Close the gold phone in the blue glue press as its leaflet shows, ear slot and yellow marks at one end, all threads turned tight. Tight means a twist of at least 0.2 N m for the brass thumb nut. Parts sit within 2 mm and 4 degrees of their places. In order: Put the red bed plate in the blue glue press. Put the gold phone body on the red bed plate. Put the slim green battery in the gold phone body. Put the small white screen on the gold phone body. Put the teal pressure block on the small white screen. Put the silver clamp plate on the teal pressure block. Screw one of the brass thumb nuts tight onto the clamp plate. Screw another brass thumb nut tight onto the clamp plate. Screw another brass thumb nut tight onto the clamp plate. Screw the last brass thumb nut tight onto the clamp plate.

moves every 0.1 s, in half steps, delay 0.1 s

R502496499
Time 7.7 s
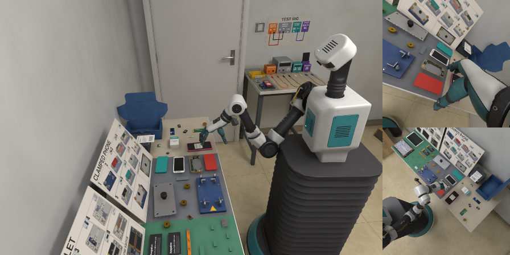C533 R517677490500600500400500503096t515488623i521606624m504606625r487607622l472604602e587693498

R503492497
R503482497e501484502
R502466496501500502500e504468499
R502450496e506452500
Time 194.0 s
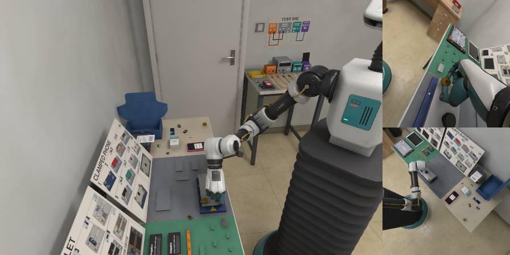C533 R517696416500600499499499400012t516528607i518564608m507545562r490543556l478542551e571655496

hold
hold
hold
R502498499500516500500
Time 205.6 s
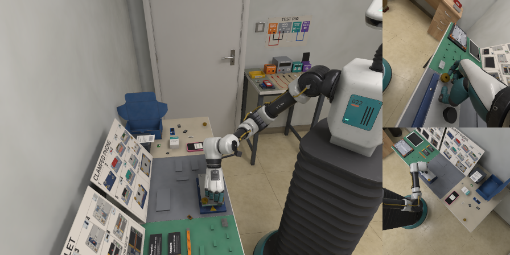C533 R514698418500600500500500400016t517525606i517570608m507543574r490540566l478539560e570654496

R546496461i500498499
R567494483
R550498515i500501501
R508498535t503503499
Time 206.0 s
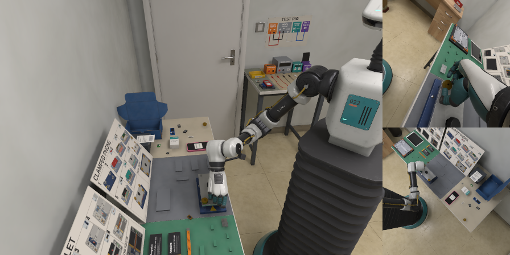C533 R521697415500600500499500400017t516524607i517568607m507543574r490540566l478539560e574658493

R459498535i500501500
R435498513
R450502482
R496502461i500493498
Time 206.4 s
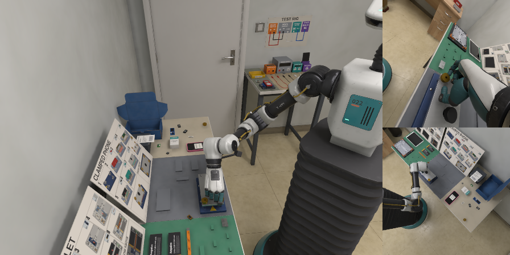C533 R515697419499600500500500400017t518526606i517572608m507543574r490540566l478539560e570653498

R546498461i500498500
R568494484
R548494517
R508496535
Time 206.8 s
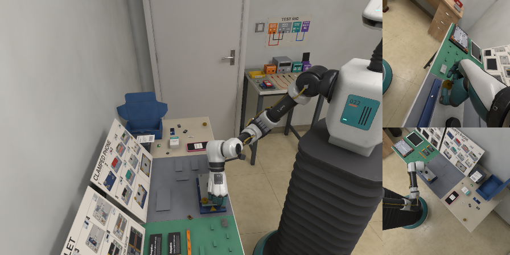C533 R521698415500600500499500400017t516524607i517568608m507543574r490540566l478539560e574658493

R457498533
R437500512
R450502485
R496502461i500494498
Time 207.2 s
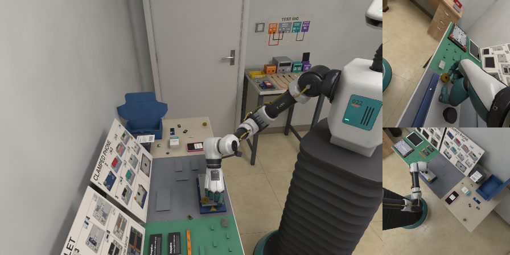C533 R515697419500600500500500400017t517526606i517571608m507543574r490540566l478539560e571654498

R546498464
R570494483i500501500
R548496517i500501501
R507496536
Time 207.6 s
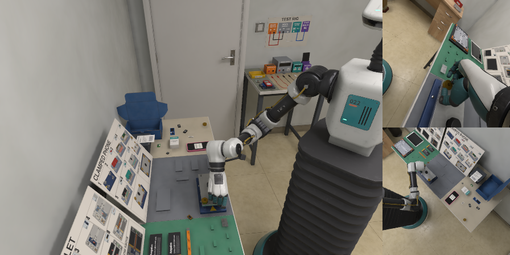C533 R522698415500600500499500400016t517525607i517569608m507543574r490540566l478539560e576658495

R456498535
R435498513
R452502483i500495498
R498500460i500493497
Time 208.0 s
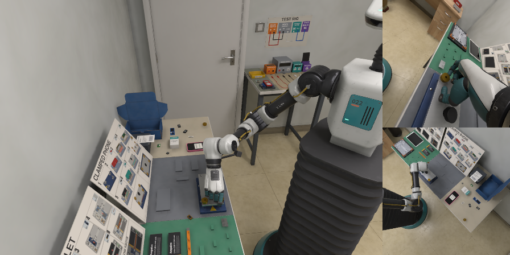C533 R514698419500600500500500400017t517526606i517572609m507543574r490540566l478539560e570654498

R546498461i500498499
R567494483
R551496517i500501501
R508498535
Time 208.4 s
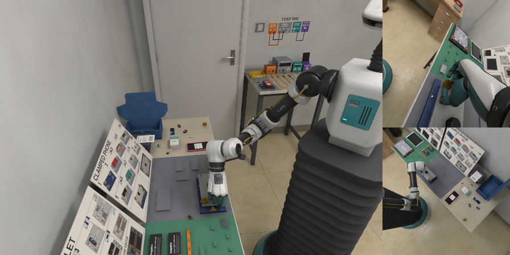C533 R521698415500600500499500400017t516523607i517568607m507543574r490540566l478539560e574658493

R459500535
R435500513
R450502485
R495500460i500493498
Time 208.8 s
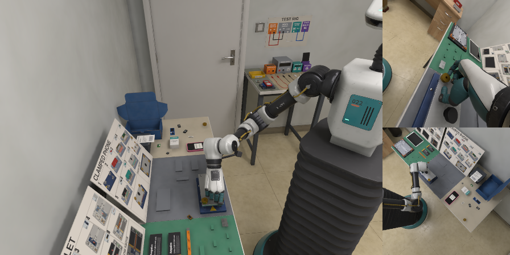C533 R515698419499600500500500400017t517526606i517572609m507543574r490540566l478539560e571654498

R546496461i500498499
R568494484
R550496518
R508496535
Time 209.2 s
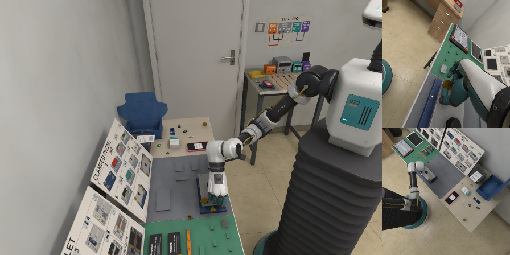C533 R522698415500600500499500400016t517525607i517568607m507543574r490540566l478539560e576658495

R457498533
R435500513
R446500483
R476502463
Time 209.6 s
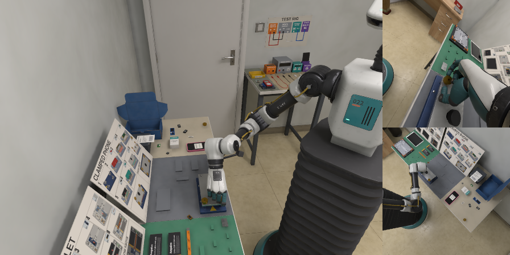C533 R515697418499600500500500400017t518526606i518571608m507543574r490540566l478539560e570654496

R533502464i499496500
R567498480i500499500
R562494492
Ri500501500
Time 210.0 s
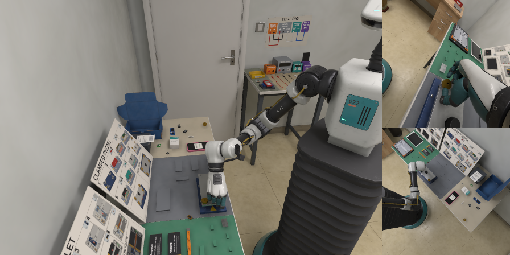C533 R521699415500600500500500400017t515523608i517568608m507543574r490540566l478539560e574659493

hold
hold
hold
hold
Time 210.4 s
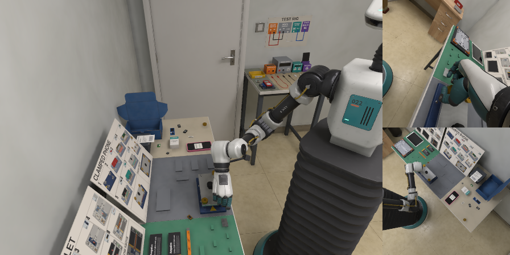C533 R524698413500600500499500400015t517526606i517568608m507543574r490540566l478539560e577660493

R491498523
R480498541
R454496536
R441496511
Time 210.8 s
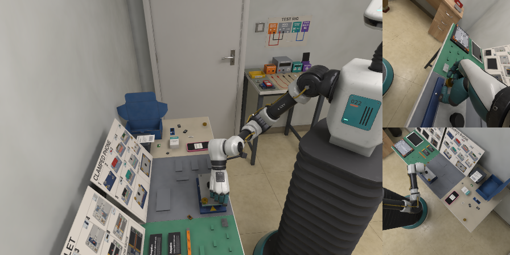C533 R521698418500600500500500400016t517526606i518570608m507543574r490540566l478539560e574656498

R452498483
R496500464i500493498
R544498465i500498499
R566496486
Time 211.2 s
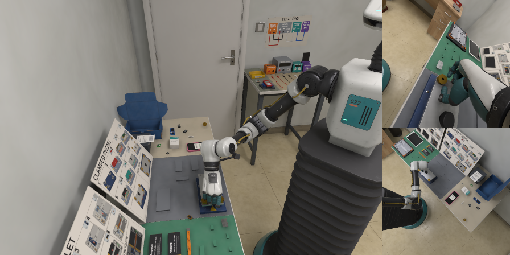C533 R516698414500600500499500400017t516524607i517568607m507543574r490540566l478539560e572658492

R547496515i500501500
R509494532
R458496531
R437500512
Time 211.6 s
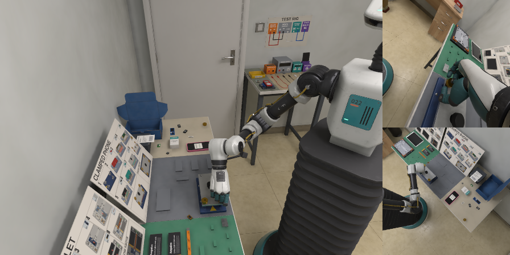C533 R521698418501600499500499400017t517526606i518571608m507543574r490540566l478539560e573654500

R446500483
R490502464i499493499
R543498464i500498500
R565494484
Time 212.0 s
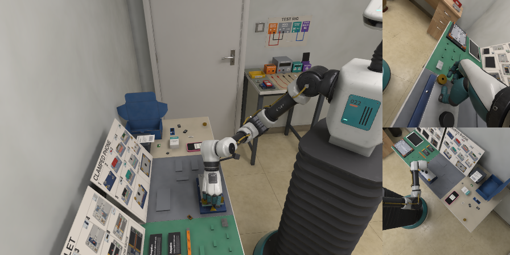C533 R516698414500600500499500400016t516524607i517568608m507543574r490540566l478539560e572658492

R539492506
R498490513
R475494514
hold
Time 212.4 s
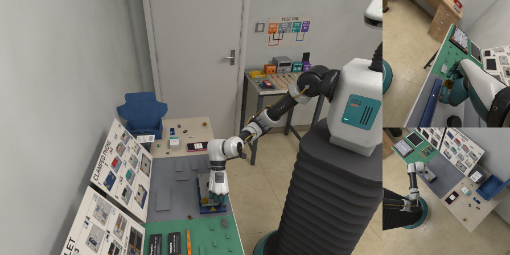C533 R519697416499600500499500400015t517525606i517568608m507543574r490540566l478539560e574657495

hold
hold
hold
hold
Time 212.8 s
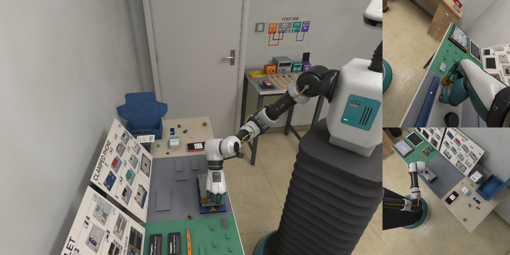C533 R518697417500600500499500400015t517526606i517568608m507543574r490540566l478539560e572656496

hold
R503498497
R505498496
hold
hold
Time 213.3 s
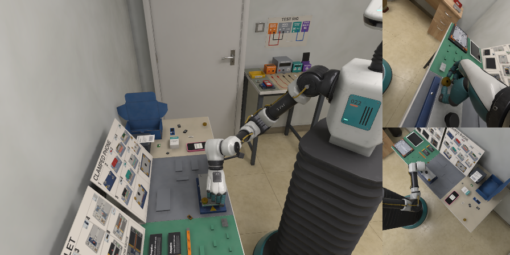C533 R518697416500600500499500400015t517526606i517568608m507543574r490540566l478539560e573656496

hold
R499496498
Rt500505500i501494500
Rt500507499i500497499
R502496499t500509497i501491496m500500498r500500498l501500498
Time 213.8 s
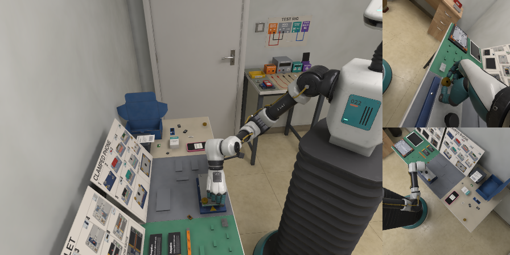C533 R518697416500600500499500400013t518527606i517567608m507543574r490540566l478539560e573656496

Rt501516492i503484491m500500497r500500497
R502496499500506500500t503522488i505478487m500500497r500500497l501500497
R503496497500530500500m500500497r500500497
R503496497500558500500t503524487i505477486m500500497r500500497l501500497
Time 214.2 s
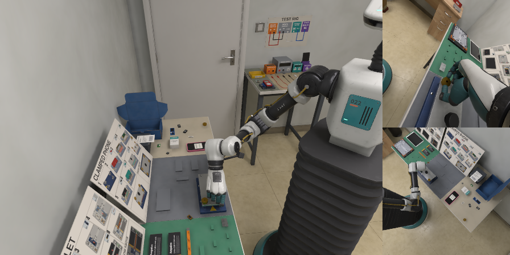C533 R518697416500600500496500400010t517529606i517566607m507543571r490540563l479539557e574657496

R504496499500576500500m500500497r500500497
R504496499498580501500m500500497r500500497l500500498
R502498499500580500500t508524486i504477486m500500497r500501497l500500498
R502498499501582502500
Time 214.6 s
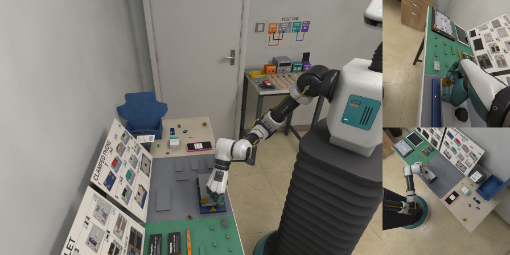C533 R519697416500600500456500410010t510530607i519565608m507543567r490540560l479539554e583662494

R500498500501582502500t513524486m500501497r500501498l500501498
R500498500501578502500
R498498501501554502500t515524485r500501499l500501499
hold
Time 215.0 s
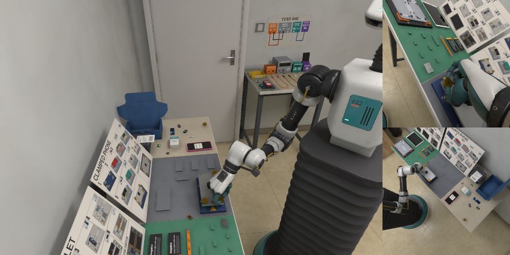C533 R520697415500600499417500444010t509530606i520565608m507544564r490541557l479540552e598670480

R495498507
Rt514524485m500501499r499501499l500501499
hold
Rt508513494i500487494
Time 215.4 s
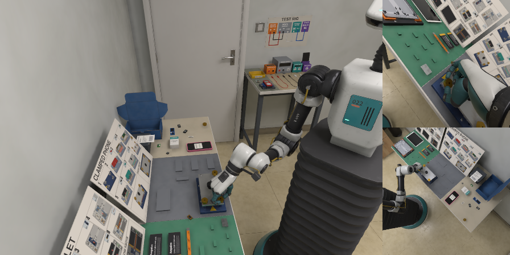C533 R520697415500600499412499453010t511530607i520565608m507545562r490542556l478541551e601671476

Rt499500500i500499500m500499501r501499501l500499501
Rt498498500i500502500
Rt498495500i500504500
Rt500493501i499506499m500499503r500499502l501500502
Rt504495500i497505499m500500506l501499504
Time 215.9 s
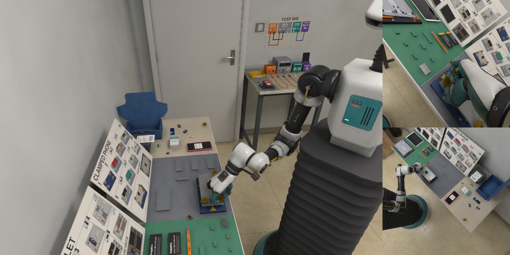C533 R519697416500600500411499454015t509526607i520568608m507544564r491541557l478540552e600671476

Rt506498499i498502499m500500506r499499505l500499503
Rt505500499i498500500m500500506l501498503
Rm500500505l501499503
Rt502500500r500500502
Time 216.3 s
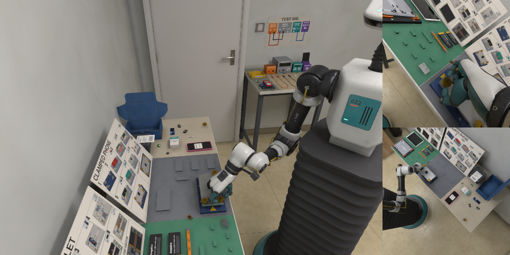C533 R519697416500600500411499454020t515523606i518571607m507544571r490540561l478539556e600671476

Rr500500502
Rr500500502l500500501
Rr500500502l500500501
hold
Rl500501501
hold
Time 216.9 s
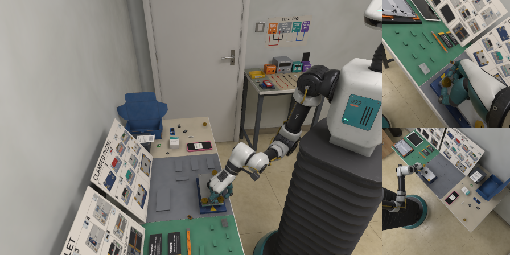C533 R519697416500600500411499454020t517523606i517571608m507544574r490540565l479539559e600671476

R500498497r500500501
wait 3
R497498503500460500500
R494498505502420499500
R494496505502396499500
